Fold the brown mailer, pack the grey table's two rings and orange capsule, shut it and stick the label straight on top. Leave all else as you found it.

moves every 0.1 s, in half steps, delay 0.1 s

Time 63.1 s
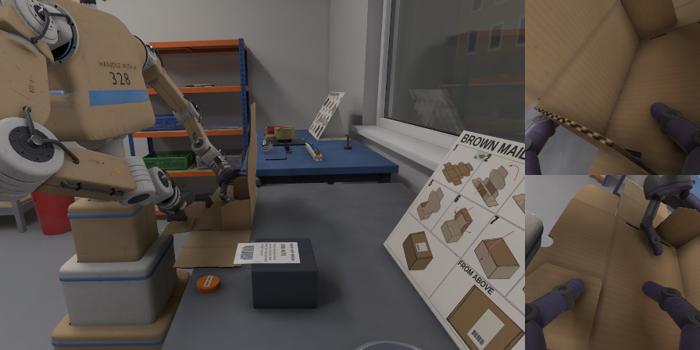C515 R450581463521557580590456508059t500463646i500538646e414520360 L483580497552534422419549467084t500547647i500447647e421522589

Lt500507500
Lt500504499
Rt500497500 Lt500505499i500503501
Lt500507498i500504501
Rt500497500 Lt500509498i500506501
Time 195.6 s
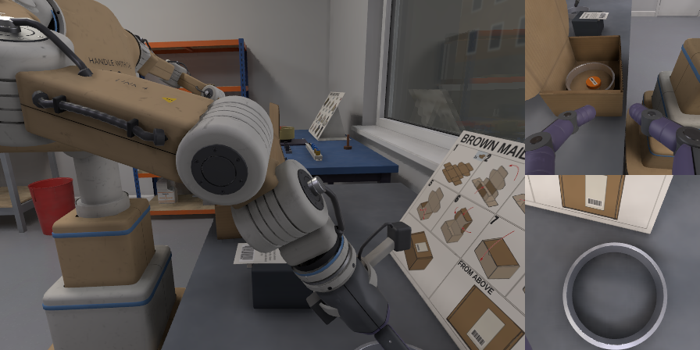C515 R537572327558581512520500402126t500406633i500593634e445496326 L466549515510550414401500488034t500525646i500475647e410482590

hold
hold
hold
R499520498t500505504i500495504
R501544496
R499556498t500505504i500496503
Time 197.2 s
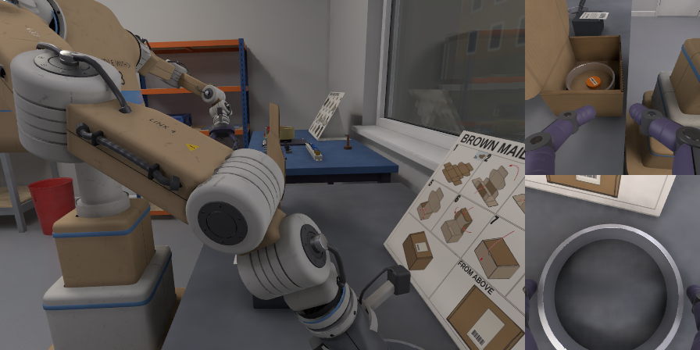C515 R538584326558581512520500402126t500416640i500584641e450501335 L466549515510550414401500488034t500525646i500475647e410482590

Rt500518506i500486506
Rt500512505i500487505
Rt500497499i500498501
Rt500505503i500480507
Rt500519506i500463508
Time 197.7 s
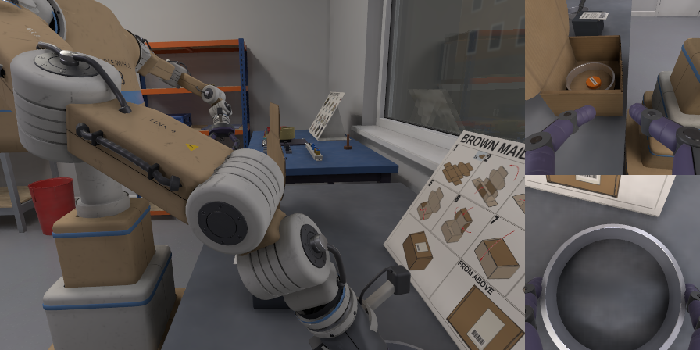C515 R537584326558581512520500402126t500425644i500577644e450501335 L466549515510550414401500488034t500525646i500475647e410482590

Rt500527506i500455506
Rt500528506i500459505
Rt500536507i500451503
Ri500450504
Rt500535507
hold
hold
R496498499
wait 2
R494472502500498500500
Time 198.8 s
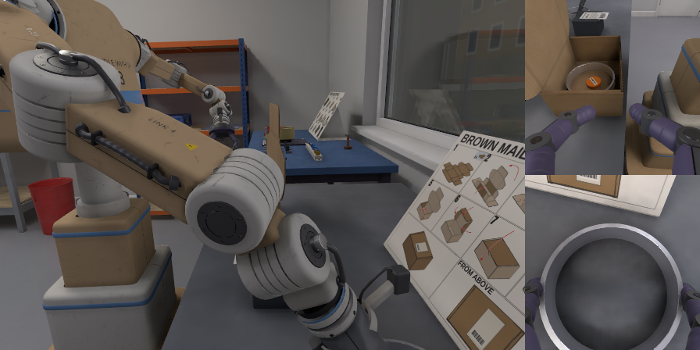C515 R537584326558581512520500402126t500425645i500573646e450501335 L466549515510550414401500488034t500525646i500475647e410482590

R489444505500494500500
R471426523503480497500
R451420539507464494500
R441420549508454491500
R441424553510452491500
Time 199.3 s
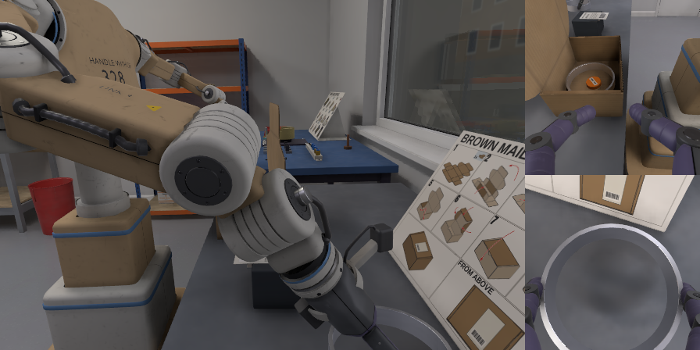C515 R532571330557580521533501406126t500425645i500573646e440496323 L466549515510550414401500488034t500525646i500475647e410482590

R439432564508456493500
R436448573507460496500
R433462584509464495500
R430470594509466495500
R430476596507468496500
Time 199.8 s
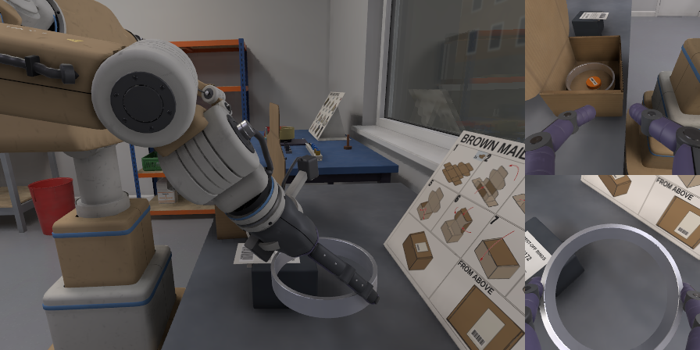C515 R515556349549574545566503425126t500425645i500573646e428488313 L466549515510550414401500488034t500525646i500475647e410482590

R429476598507468496500
R429476600507468496500
R431476597507468496500
R429476600507468494500i500451504
R431476599507468494500
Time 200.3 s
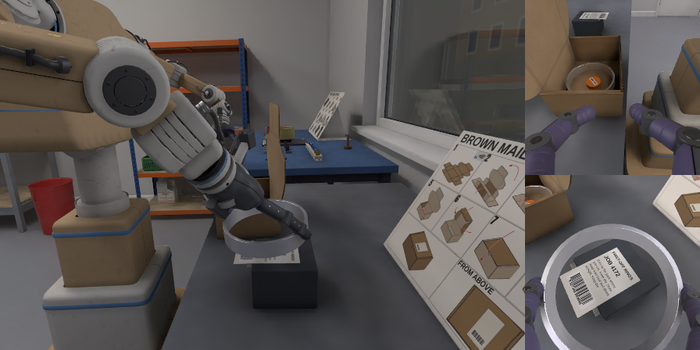C515 R497550375537570561584503446126t500425645i500573646e422485311 L466549515510550414401500488034t500525646i500475647e410482590

R431476597507468496500
R433478597507468496500
R443482596505476496500
R457486600505484496500
R486498600503504497500
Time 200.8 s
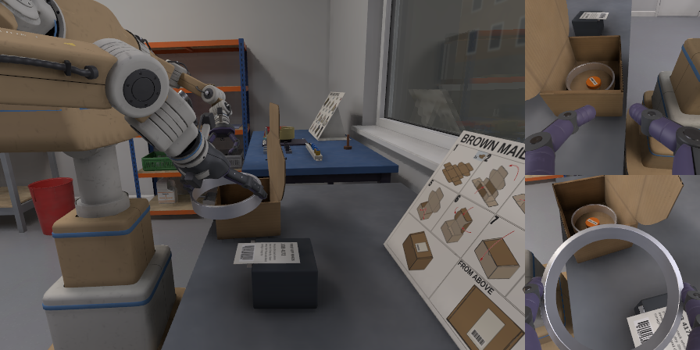C515 R479545401522566572595500470126t500425645i500574646e425490313 L466549515510550414401500488034t500525646i500475647e410482590

R510512599500522500500
R522518604500530500500e561574572
R524518603502532499500e558570585
R524518601500532500500
R523516600499530498500
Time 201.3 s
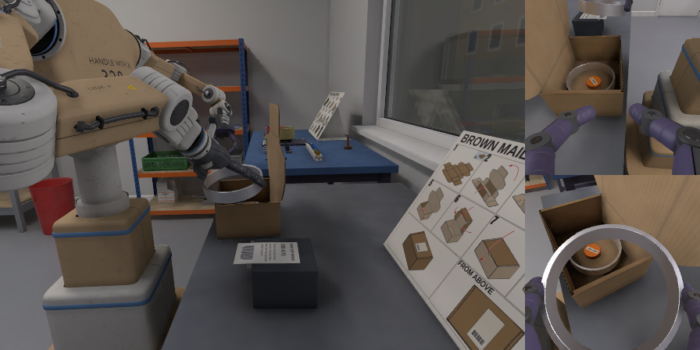C515 R482549429535565568589500455126t500425645i500574646e439508329 L466549515510550414401500488034t500525646i500475647e410482590

R514514604505524494500
R503514603510516493500
R497514605512512492500e478564588
R497516595510510493500e481548583
R499530559496508501500
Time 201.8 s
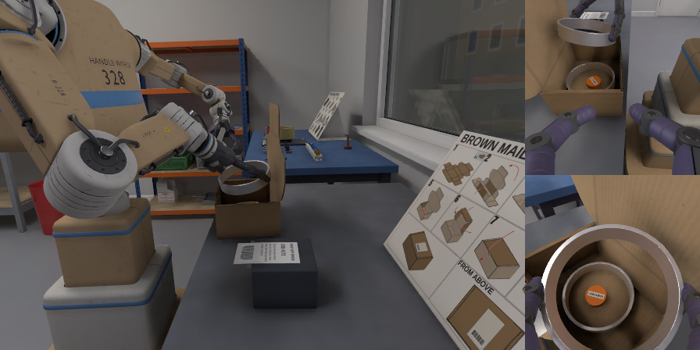C515 R486553458549560564579500439126t500425645i500574646e442526356 L466549515510550414401500488034t500525646i500475647e410482590

R502548522483504513500
R506554505477502519500
R504556501475500520500e494514566
R501552502478500517500
R496548501484500515500
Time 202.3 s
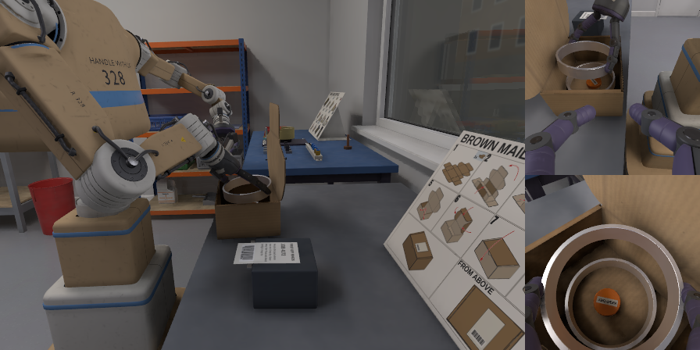C515 R487566466544573553577500436126t500425645i500574646e441530373 L466549515510550414401500488034t500525646i500475647e410482590

R498540501488500510500
R500534500493500506500
R499518498
hold
hold
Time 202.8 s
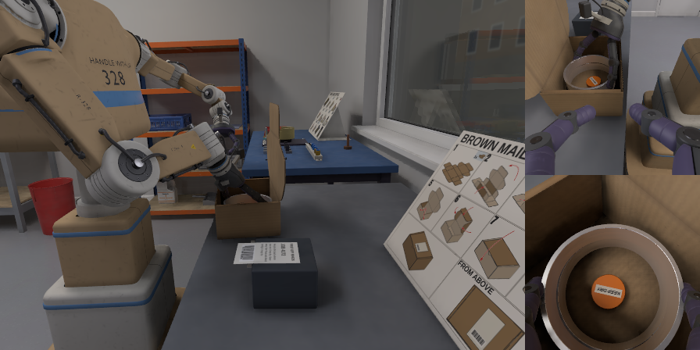C515 R487577466537581546577500437126t500425645i500574646e441531379 L466549515510550414401500488034t500525646i500475647e410482590

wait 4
R499498496
hold
hold
hold
Rt500518505i500475506
Rt500501500i500500501
Rt500498500i500502500
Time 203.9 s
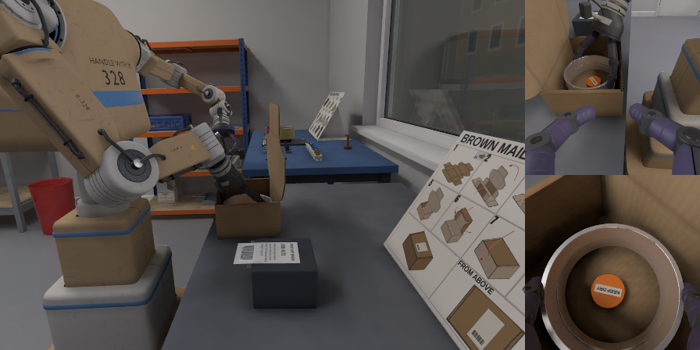C515 R487577466537581546577501436126t500425645i500575645e441531379 L466549515510550414401500488034t500525646i500475647e410482590

Rt500496499i500503499
Rt500491495i500507496
Rt500491494i500508495
Rt500495497i500505497
Rt500501500i500501499
Rt500502501
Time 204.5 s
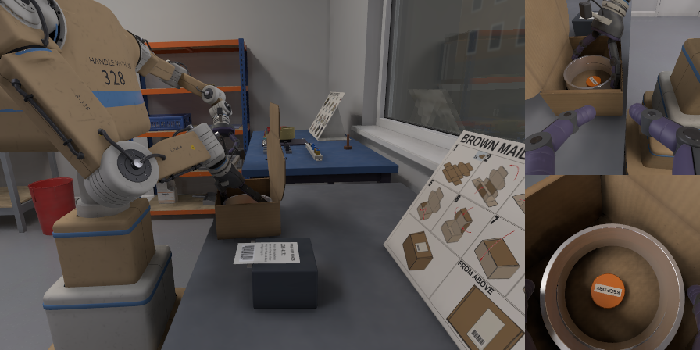C515 R487577466537581546577500436126t500414639i500584641e441531379 L466549515510550414401500488034t500525646i500475647e410482590

hold
hold
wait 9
R499484498505500494500
R498462494516500485500
R493446492525500480500
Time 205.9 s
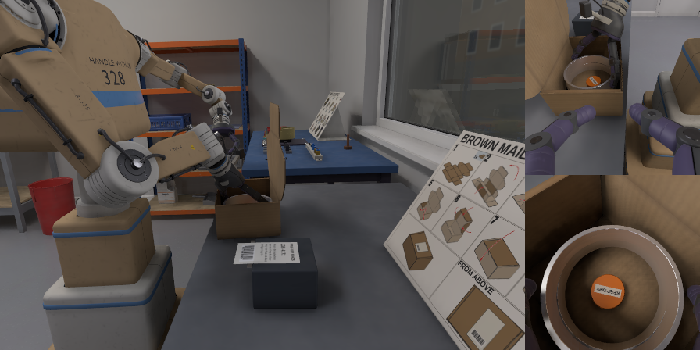C515 R487576466539580547577500436126t500416640i500583641e441531378 L466549515510550414401500488034t500525646i500475647e410482590

R493438492531500476500
R492440481529498477500e490490430
R490446459525496480500e483488420
R486452431523494481500e471482400
R480460404520490484500
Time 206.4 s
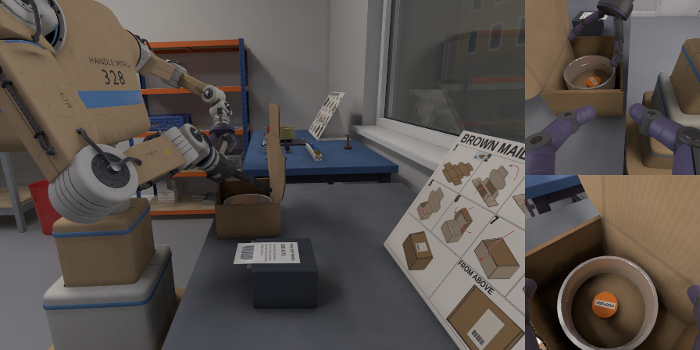C515 R486561462551559563578500437126t500416640i500583641e437530359 L466549515510550414401500488034t500525646i500475647e410482590

R477464388519486486500
R477466380517486489500
R481472408514490492500
R490486457
R497496490503498497500
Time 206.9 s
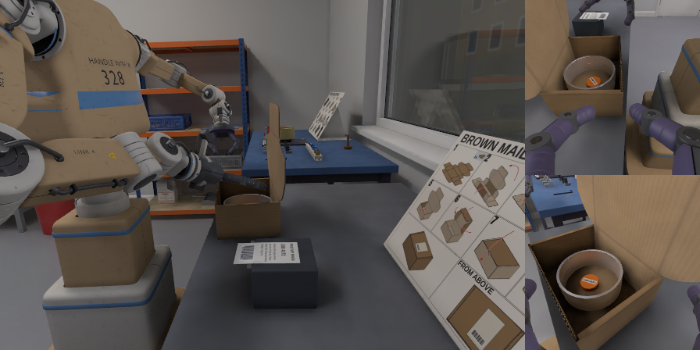C515 R481552435550542576584500445126t500416640i500583641e426517329 L466549515510550414401500488034t500525646i500475647e410482590

hold
hold
Rt500510506i500486506
Rt500506503i500476507
Rt500516507i500461509
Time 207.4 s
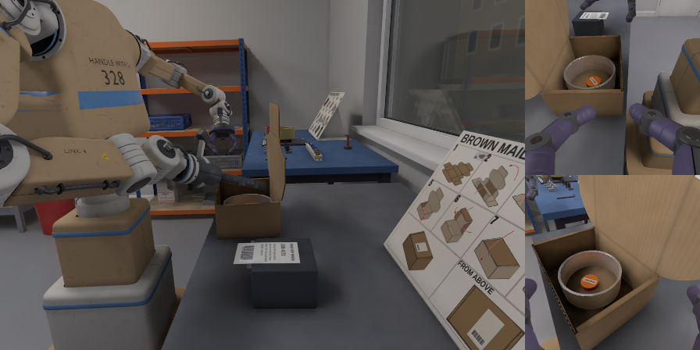C515 R481551434549540577584500446126t500418642i500581642e424516328 L466549515510550414401500488034t500525646i500475647e410482590

Rt500524509i500461505
Rt500523508i500466500
Rt500516504i500476496
Rt500508501
Rt500507500
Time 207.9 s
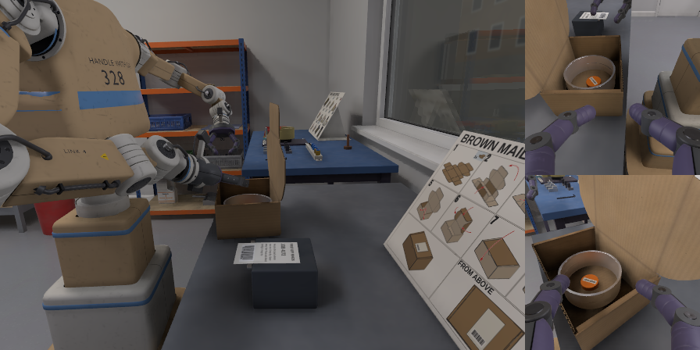C515 R480551434549540577584500446065t500447653i500529649e424516328 L466549515510550414401500488034t500525646i500475647e410482590

Rt500508499
Rt500510499
Rt500511498
Rt500511497
R499498498498496501500t500515494 L501490498i500501500
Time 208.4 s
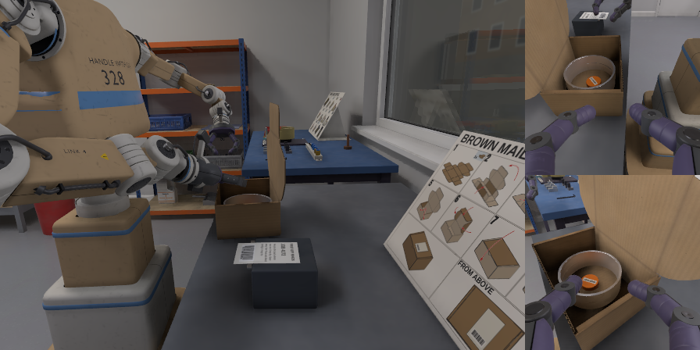C515 R480551434549540577584500446046t500461652i500524647e424516328 L466549515510550414401500488034t500525646i500475647e410482590

R504506499496482501500 L521456492496494499500t500495499i500508498
R510514499494466502500 L542420486491490498500t500497500i500503500
R512516499492456502500 L551404483489488497500t500493498i500510497
R512518499490454503500 L555404482489490497500t500500501i500498501
R511518501488454503500 L565416479487496500500
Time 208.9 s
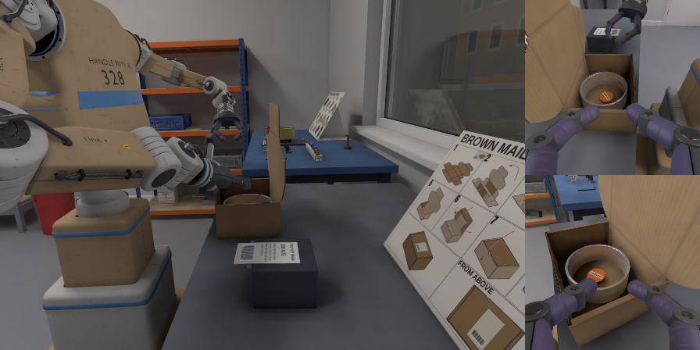C515 R482554435532544584594499465031t500476646i500523647e432512328 L474535513516545412402500482024t500521645i500480646e410480591

R513516502488454503500e573472537 L579428477487504500500t500503501
R513516502490456503500e576472544 L593444475490514501500
R513516502490458503500 L598454471490520503500
R507520502492472502500 L585462463492520502500
R499522502 L562470457496514501500
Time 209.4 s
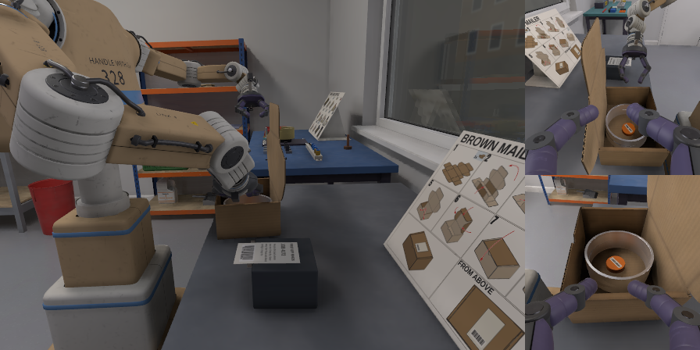C515 R485560436496552585600500505030t500476646i500523647e450506338 L496518507509536407401497489028t500523646i500478647e432483582

R492524502 L531482449
R494522502 L510492443500502500500
R496514501 L504498443
R498512499 L505500446
L502498466
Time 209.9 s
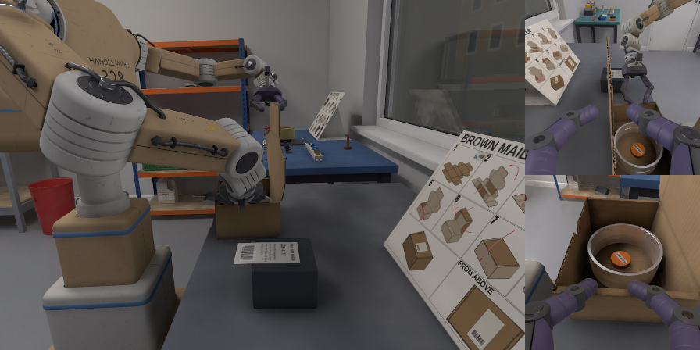C515 R485564437492552585600500510030t500477646i500523646e452507342 L505514494502534406400496496028t500523646i500478647e446483572

hold
hold
Rt500504499i500495499 L498498499
Rt500507498i500490497 Lt500495500i500505500e500494500
Ri500490497
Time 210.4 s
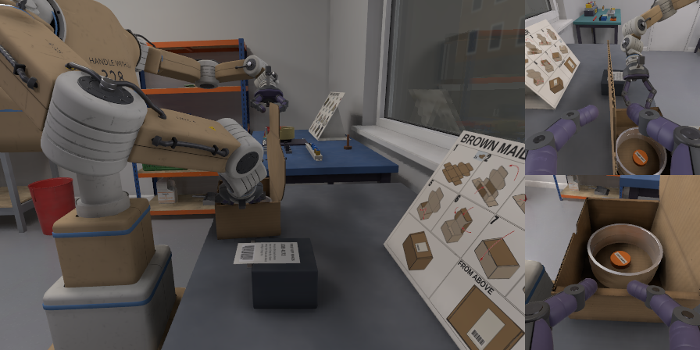C515 R485564437492552585600500510030t500476646i500522646e452507342 L505514490503534406400496496028t500523646i500478647e447485570

Lt500495500i500506500
Rt500505499i500496499 Lt500495500i500506500
Rt500503500i500501501 Lt500495500i500506500
Rt500502500i500503501 Lt500495500i500506500
Rt500501500i500504502 Lt500495500i500506500
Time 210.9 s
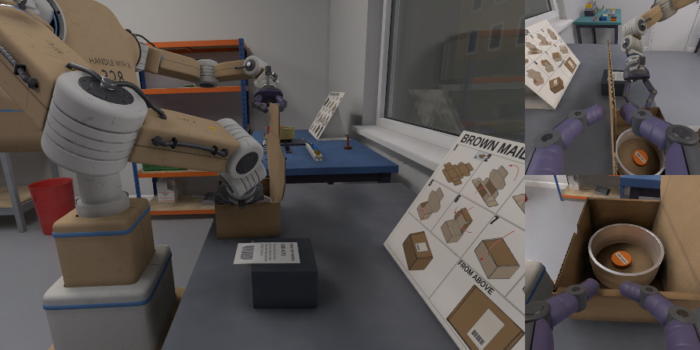C515 R485565437491552585600501510020t500478645i500515644e452507342 L505514490503534406400496496012t500515646i500486647e447484571

Ri500505502 Lt500495500i500506500
Rt500500501 Lt500495500i500506500
Ri500505502 Lt500495500i500505500
Ri500506502 Lt500495498i500509496
Rt500499500 Lt500486492i500523486
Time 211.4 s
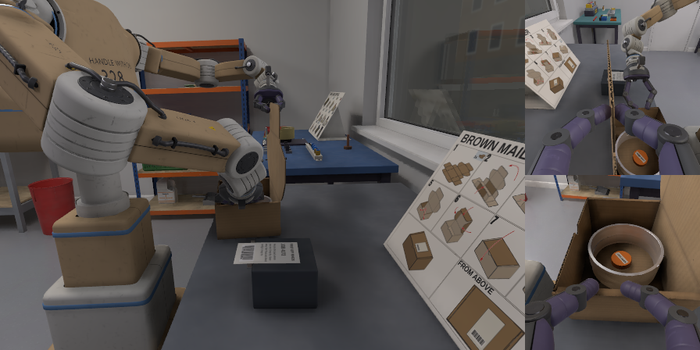C515 R485565437491552585600501510021t500478646i500516645e452507342 L505514490503534406400496496000t500508647i500492648e447484571

Lt500477485i500535475
Lt500475484i500537473
L498496501t500474484
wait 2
L487498500501502477500
L479500498505504453500
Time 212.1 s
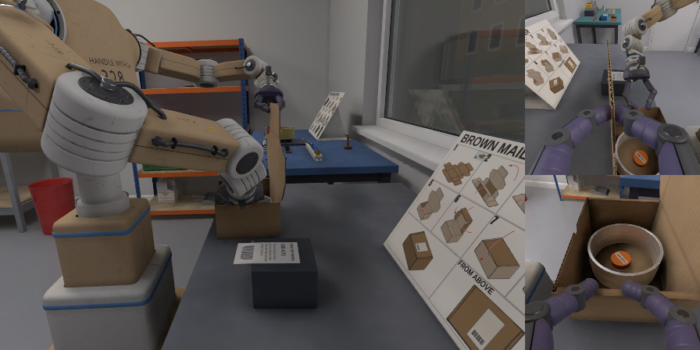C515 R485565437491552585600501510022t500477645i500516645e452507342 L506514489503534406400496496000t500507645i500494646e447484570

L472502498506506444500
L472504498506506444500
Ri500505502 L474506497506506444500
L474510497506506444500
L475514499509506445500
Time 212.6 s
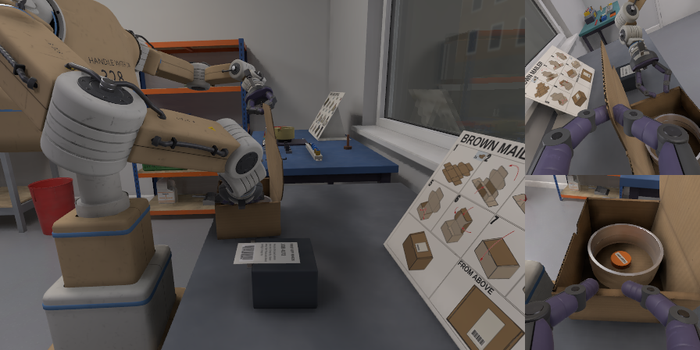C515 R485565437492552585600500510022t500478645i500517645e452507342 L500514489515534407410543501000t500507645i500494646e437487578

L477518499511506445500
L477522499511506445500
L479524498511506447500t500477485
L480526497513506446500e476500511
L483526499515506445500
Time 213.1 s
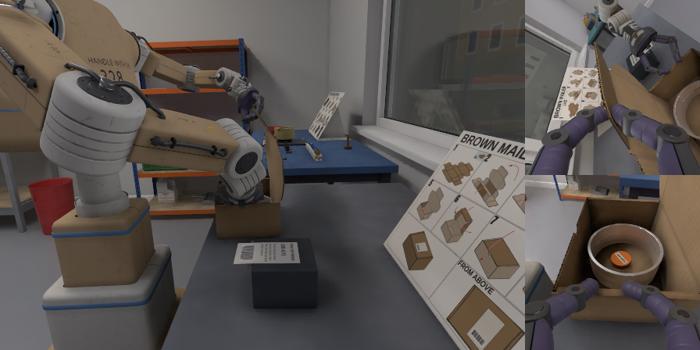C515 R485565437492552585600500510022t500478645i500517645e452507342 L495517488527531409442581510000t500506645i500493646e428488583

L485524498517506445500
L485526498517504445500
L487526498517504445500
L489526499518502447500
L492526500518502447500
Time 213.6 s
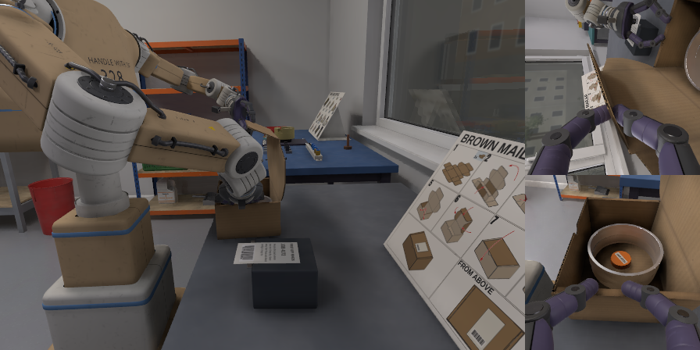C515 R485565437492552585600501510022t500478645i500517645e452507342 L491523488537527411488596524000t500507645i500493646e422490585

L494526500519500444500
L496526499519498444500
L498528501518498447500
L500526500518496447500
L504526501519494444500
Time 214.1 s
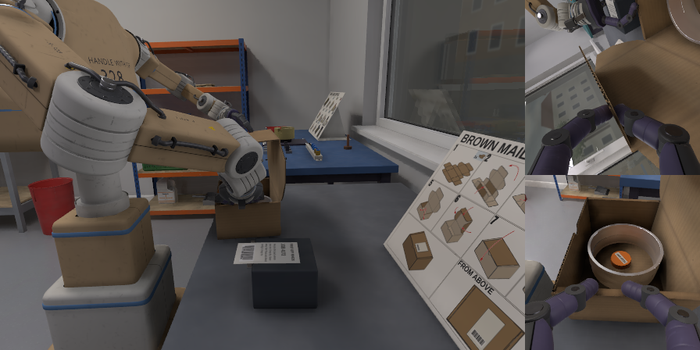C515 R485565437492552585600500510022t500478645i500517645e452507342 L490530488548518414534586538000t500508646i500493646e418495584

L506526500519494444500
L508524500517494445500
L511522501515492445500t500473483i500537474e504538478
L515520502515490445500e507540473
L517520501515490444500e507544469
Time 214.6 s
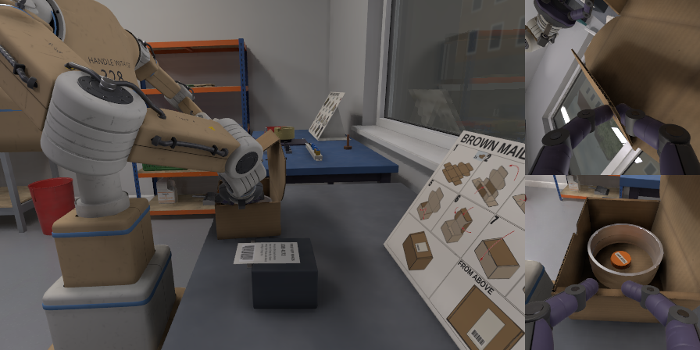C515 R485565437492552585600500510022t500478645i500517645e452507342 L493537488558502418568554550000t500509646i500493646e417505580

L515518502514490448500
L509510502509492466500
hold
hold
hold
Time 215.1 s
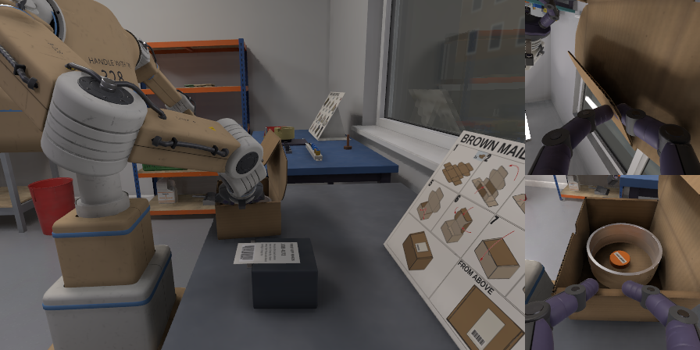C515 R485565437492552585600500510023t500478645i500517645e452507342 L496541489560487421579524556000t500510646i500494646e419514573

L491488498498498521500t500485493i500520490
L483480499495500545500t500499500i500501500
L479476500493502554500t500502500i500498500
L479476498491502555500t500504499i500496500
L480476497489502555500t500510499i500489500
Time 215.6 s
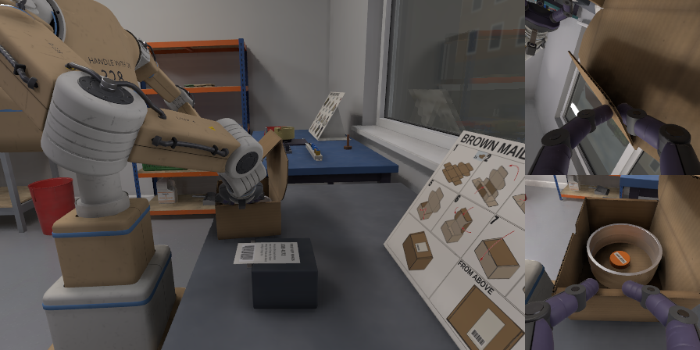C515 R485565437492552585600500510023t500478645i500517645e452507342 L493538489561500421570546554003t500512647i500492647e417507579

L484476496489504555500t500513500i500483500
L489476497488504551500t500509500i500483500
L493476498486504552500t500503500i500487499
L493478498484504553500i500492499
L493476498484504553500i500498500
